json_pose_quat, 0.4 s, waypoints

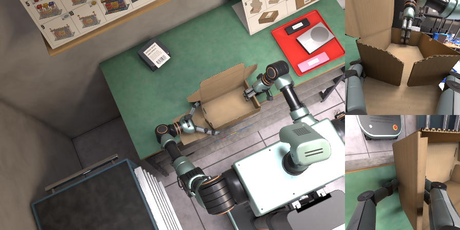R 445 -113 852, 2 43 -90, 5 90 43, 17, tips 0 -15 142, 12 18 146, -12 20 146. L 451 100 850, 0 -98 -19, -100 -1 9, 126, tips 0 92 135, 12 -81 143, -12 -82 142. Base. Camera -19 260 2571, 30 0 -95, -41 -90 -13
{"right": {"position": [0.445, -0.113, 0.852], "rotation": [0.006, 0.027, 0.976, 0.218], "gripper": 0.017, "thumb": [0.000, -0.015, 0.142], "index": [0.012, 0.018, 0.146], "middle": [-0.012, 0.020, 0.146]}, "left": {"position": [0.451, 0.100, 0.850], "rotation": [0.469, 0.569, -0.522, 0.428], "gripper": 0.126, "thumb": [0.000, 0.092, 0.135], "index": [0.012, -0.081, 0.143], "middle": [-0.012, -0.082, 0.142]}, "base": [0.000, 0.000, 0.000]}

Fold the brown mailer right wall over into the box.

{"right": {"position": [0.444, -0.112, 0.859], "rotation": [0.003, 0.028, 0.974, 0.226], "gripper": 0.036, "thumb": [0.000, -0.027, 0.145], "index": [0.012, 0.025, 0.146], "middle": [-0.012, 0.026, 0.146]}, "left": {"position": [0.451, 0.099, 0.849], "rotation": [0.469, 0.570, -0.522, 0.428], "thumb": [0.000, 0.090, 0.136], "index": [0.012, -0.077, 0.144], "middle": [-0.012, -0.081, 0.142]}}
